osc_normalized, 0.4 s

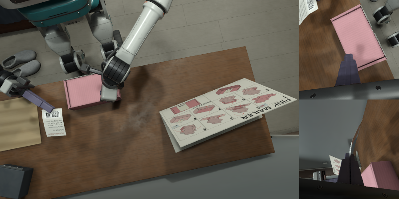R 500 -123 145, 76 63 -14, -21 5 -98, 0. L 499 90 145, -3 -34 -94, -94 34 -10, 0. Camera 705 211 997, -15 5 -99, 29 96 0

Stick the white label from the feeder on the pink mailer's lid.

[-0.308, 0.495, -0.016, 0.001, 0.005, 0.123, 1.00, 0.000, 0.000, 0.000, 0.000, 0.000, 0.000, 1.00]
